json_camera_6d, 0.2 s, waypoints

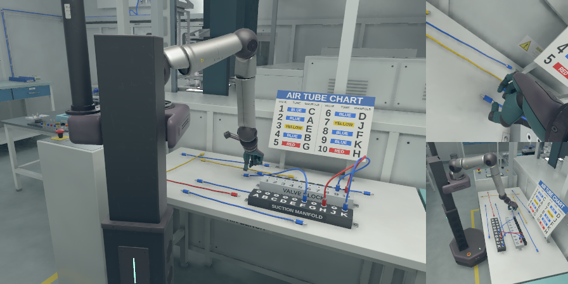R 164 127 1376, -8 95 31, 49 -23 84, 14, tips 17 26 106, 17 68 108, 6 44 74, -10 40 66, -21 39 59. Base. Camera 554, 2 -96 -29
{"arm": {"position": [0.164, 0.127, 1.376], "rotation": [-0.869, -0.219, 0.443, 0.488, -0.235, 0.841], "gripper": 0.014, "thumb": [0.017, 0.026, 0.106], "index": [0.017, 0.068, 0.108], "middle": [0.006, 0.044, 0.074], "ring": [-0.010, 0.040, 0.066], "little": [-0.021, 0.039, 0.059]}, "base": [0.000, 0.000, 0.000]}

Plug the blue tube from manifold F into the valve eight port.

{"arm": {"position": [0.161, 0.154, 1.386], "rotation": [-0.854, -0.173, 0.491, 0.520, -0.233, 0.822], "gripper": 0.015, "thumb": [0.017, 0.026, 0.106], "index": [0.017, 0.068, 0.107], "middle": [0.006, 0.044, 0.074], "ring": [-0.010, 0.040, 0.065], "little": [-0.021, 0.039, 0.060]}, "base": [0.000, 0.000, 0.000]}
